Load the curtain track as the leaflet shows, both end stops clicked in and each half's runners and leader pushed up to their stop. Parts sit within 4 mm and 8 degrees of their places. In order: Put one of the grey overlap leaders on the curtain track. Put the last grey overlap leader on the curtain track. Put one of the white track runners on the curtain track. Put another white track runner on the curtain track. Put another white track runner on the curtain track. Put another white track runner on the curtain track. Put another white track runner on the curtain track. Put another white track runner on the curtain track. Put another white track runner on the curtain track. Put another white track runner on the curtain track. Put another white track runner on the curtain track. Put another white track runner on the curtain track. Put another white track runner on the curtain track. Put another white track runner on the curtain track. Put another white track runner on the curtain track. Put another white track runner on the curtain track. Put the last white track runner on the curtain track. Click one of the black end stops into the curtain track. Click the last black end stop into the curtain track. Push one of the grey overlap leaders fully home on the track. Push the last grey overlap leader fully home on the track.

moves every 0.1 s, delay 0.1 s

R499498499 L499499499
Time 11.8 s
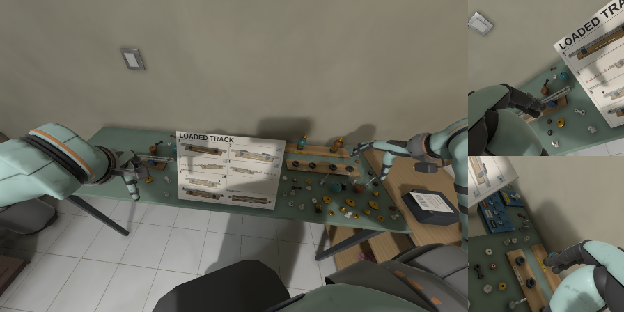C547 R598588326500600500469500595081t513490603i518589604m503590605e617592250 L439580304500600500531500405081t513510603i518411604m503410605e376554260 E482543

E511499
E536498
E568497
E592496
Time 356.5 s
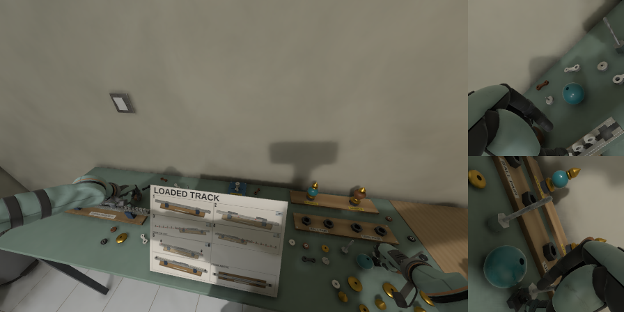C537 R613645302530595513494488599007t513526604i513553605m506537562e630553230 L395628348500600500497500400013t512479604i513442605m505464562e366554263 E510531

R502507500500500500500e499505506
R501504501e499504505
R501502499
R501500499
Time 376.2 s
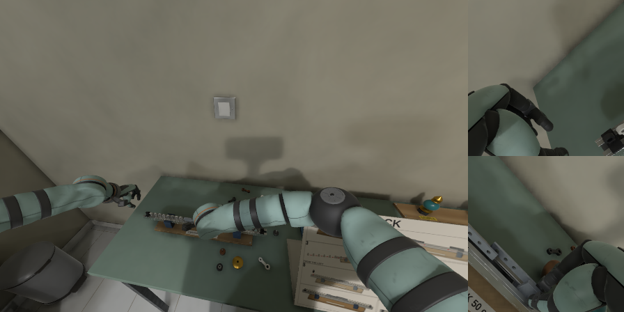C537 R479639332500600500516500599000t513532605i515545606m506538552e544567294 L395628348500600500497500400013t512479604i513442605m505464562e366554263 E510531

R501495499t500503499i500498499 L516498495500501500500
R501485499t500499500i500501500 L529499493500502500500
R501472499t500499500e503481503 L542499490500503500500
R501457499t500498500i500501500e504471504 L553499488500504500500
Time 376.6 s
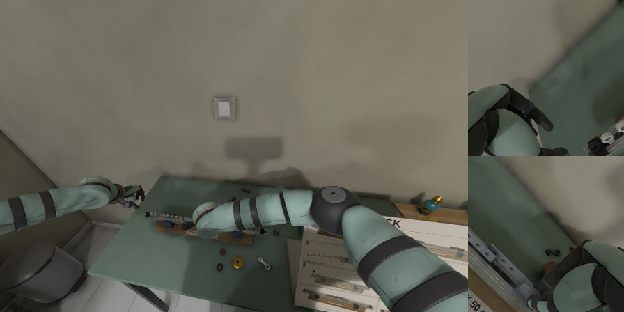C537 R479635332500600500516500599000t513531605i514545606m506538552e545563295 L404628346500600500495500400013t512479604i513442605m505464562e367557264 E510531

R501447498t500494500i499507500m500499504e505466504 L558500487500504500500
R501444498t500489500i499512500m500499505 L561501486500504500500
R501445499 L560500486500504500500
R501445500t499495500 L555499487500504500500
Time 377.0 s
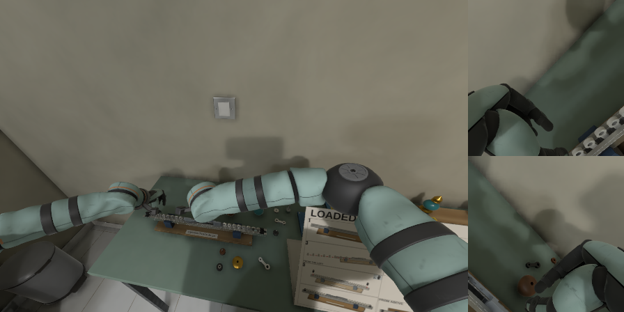C537 R479616331500600500516500599006t513526605i514551606m506537555e547551296 L426629341500600500490500401013t512479604i513442605m505464562e370567270 E510531

R500445499m500498504 L547500489500503500500
R500445498m499500505 L533500492500502499500
R501446498i499500499 L520499494500502499500
R500451499m500501502 L510498496500501500500
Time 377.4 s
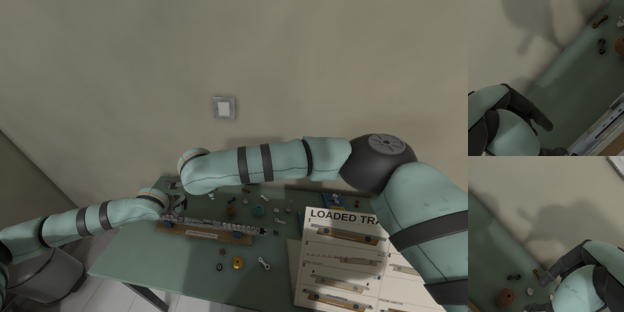C537 R479592331500600500516500599013t512521605i513558606m506536560e548536295 L446630337500600500485500401013t512479604i513442605m505464562e377578278 E510531

R500458499
R501470499
R501482499
R501491499
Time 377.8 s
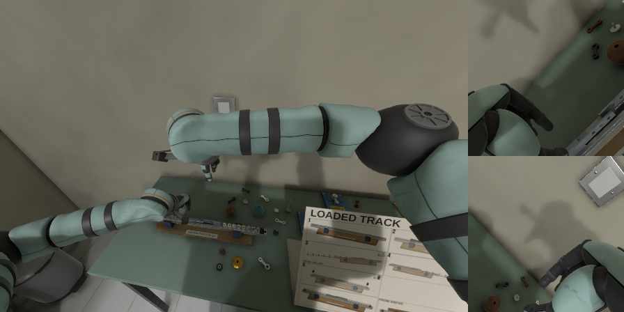C537 R479574332500600500516500599014t512521605i512557605m506536562e549526292 L449630336500600500484500401013t512479604i513442605m505464562e379579279 E510531

hold
hold
hold
hold
L500506499t500499500i500502500
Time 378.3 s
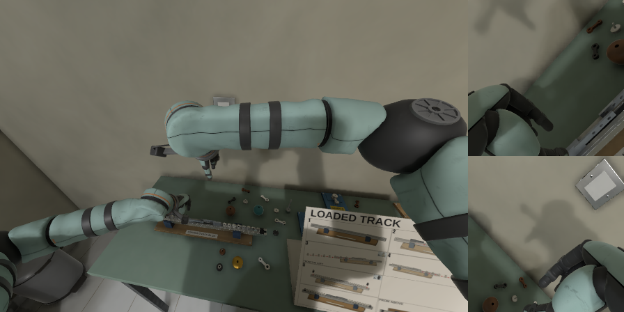C537 R479572331500600500516500599014t512521605i512557605m506536562e549525292 L449630336500600500484500401013t512479604i513442605m505464562e378579279 E510531

L498514499t500496500i500504500
L498516499i500504500
L499514499i500504500
L500510499t500497500i500504500
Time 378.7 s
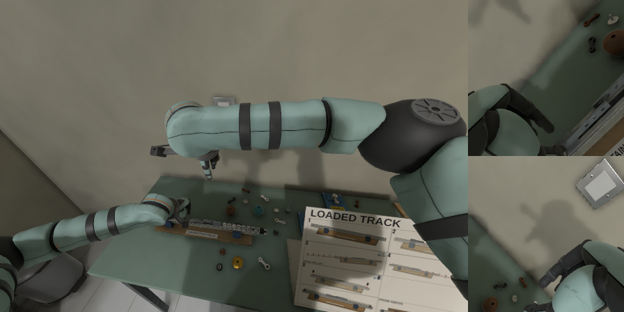C537 R479572331500600500516500599014t512521605i512557605m506536562e549525292 L448637336500600500484500401008t513475604i513446605m505464562e379583278 E510531

L501506499i500504500
Lt500497500i500505500
Lt500497500i501505500
Lt500497500i501505500
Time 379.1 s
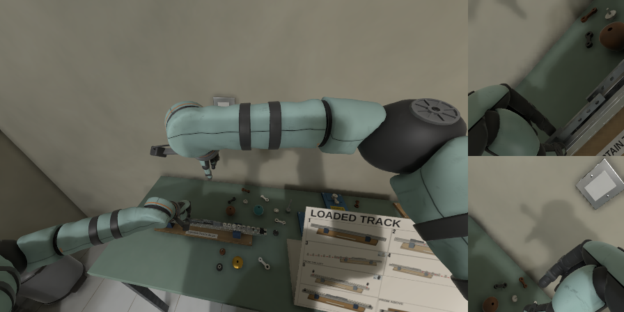C537 R479572331500600500516500599014t512521605i512557605m506536562e549525292 L448639337500600500484500401002t513472604i513451605m505464562e379584277 E510531

Lt500497500i501505500
Lt500497501i500505500
Lt500497500
Lt500499500
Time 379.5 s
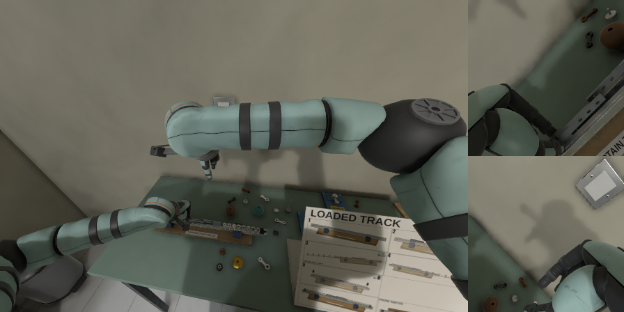C537 R479572332500600500516500599014t512521605i512557605m506536562e549525292 L448639337500600500484500401000t513470605i514455606m505464562e379584277 E510531

Lt500495498i501507497m500500498
Lt501493497i502509496m500500497
hold
Lt501490497i502509497m500500497
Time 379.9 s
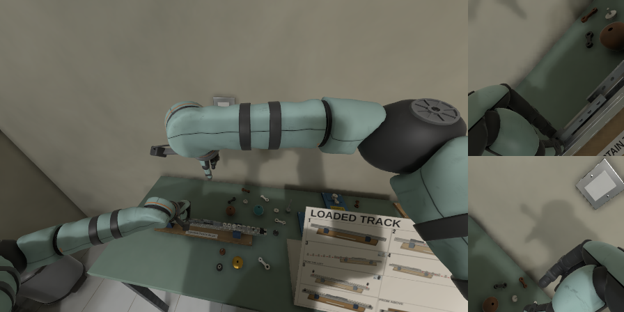C537 R479572331500600500516500599014t512521605i512557605m506536562e549525292 L448639337500600500484500401000t513470604i514456605m505464560e379584277 E510531

Lm500500497
Li501509497
Lt500492498m500500497
L499498499
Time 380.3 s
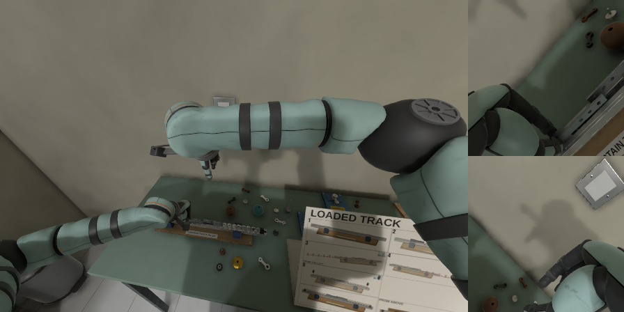C537 R479572331500600500516500599014t512521605i512557605m506536562e549525292 L448639337500600500484500401000t513469604i515456606m505464557e379584277 E510531

L498498499
L498498499m500500498
L498498499
hold
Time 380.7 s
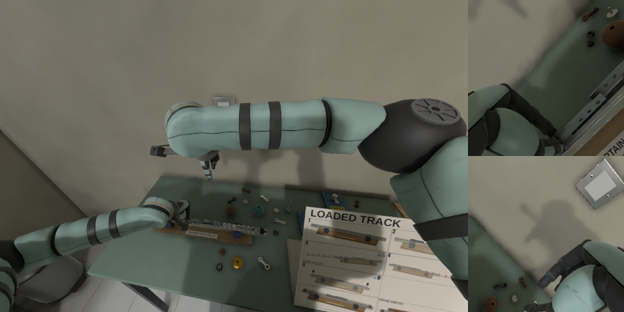C537 R479572331500600500516500599014t512521605i512557605m506536562e549525292 L446638337500600500484500401000t513469605i514456606m505464554e378583277 E510531

Lm500499499
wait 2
Lt500496499i500505499
L500498499t501500500i500501500m500501500
Lt500501500i500499500
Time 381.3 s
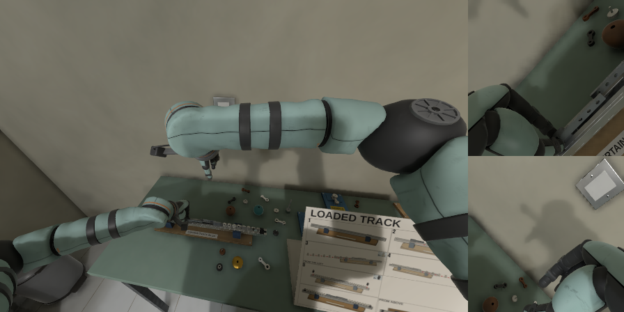C537 R479572331500600500516500599014t512521605i512557605m506536562e549525292 L446638337500600500484500401000t513469605i514455606m505463553e378583277 E510531

Lt500502500i500499500
Lt500502500i500498500
Lt500502500i500496500
Lt500508500i499487499m500500504
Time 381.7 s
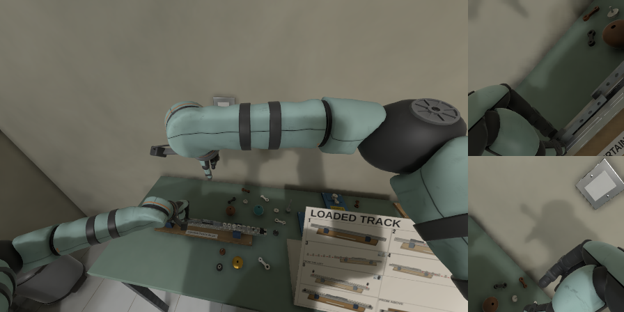C537 R479572331500600500516500599014t512521605i512557605m506536562e549525292 L446638337500600500484500401000t513472605i514456606m505464553e378583277 E510531

Lt500509500i499482497m500500505
Lt500506500i499487498m500499506
Lt500502500i499495500m500500505
Lm500500504
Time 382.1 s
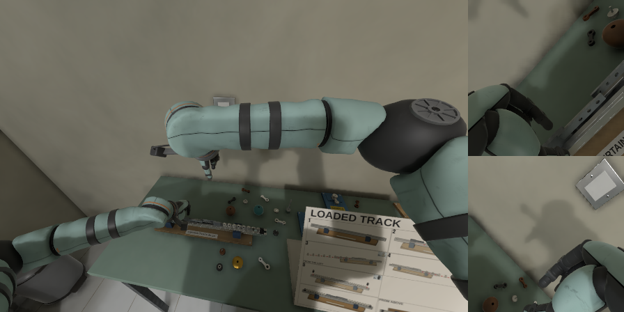C537 R479572332500600500516500599014t512521605i512557605m506536562e549525292 L446638337500600500484500401015t513480605i513440605m505463560e378583277 E510531

hold
L501492499
L501482499i500501500
L501470499
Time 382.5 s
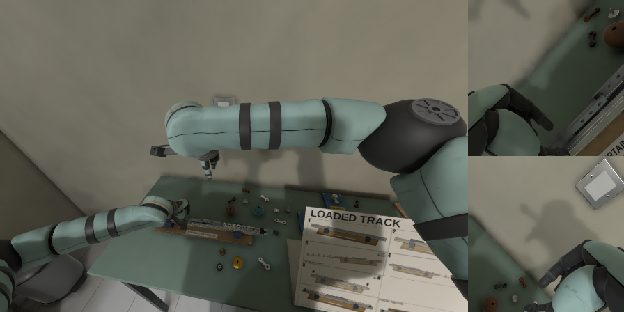C537 R479572331500600500516500599014t512521605i512557605m506536562e549525292 L446635337500600500484500401014t513480605i513442605m505464562e378581277 E510531

L501460498
L501457498m500500501
L501458499
L501462499
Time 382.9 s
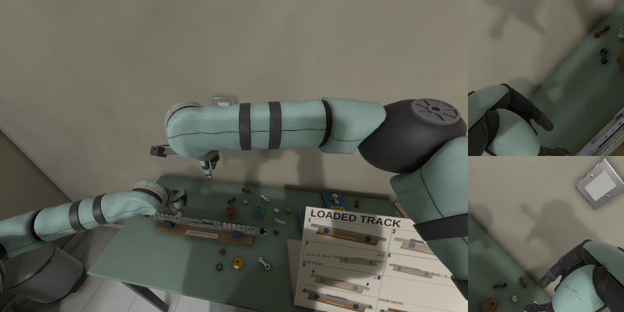C537 R479572332500600500516500599014t512521605i512557605m506536562e549525292 L446618337500600500484500401014t513480605i513442605m505464562e376571279 E510531

L501466499
L501474499
L500482499
L501489499
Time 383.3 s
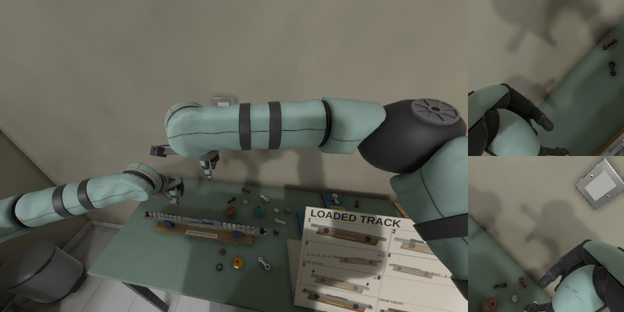C537 R479572332500600500516500599014t512521605i512557605m506536562e549525292 L446607337500600500484500401014t513480605i513442605m505464562e375564281 E510531

hold
hold
hold
hold
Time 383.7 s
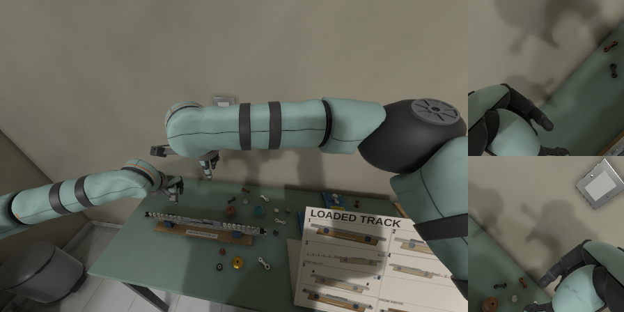C537 R479572331500600500516500599014t512521605i512557605m506536562e549525292 L446606337500600500484500401014t513480605i513442605m505464562e375564281 E510531

hold
hold
hold
hold
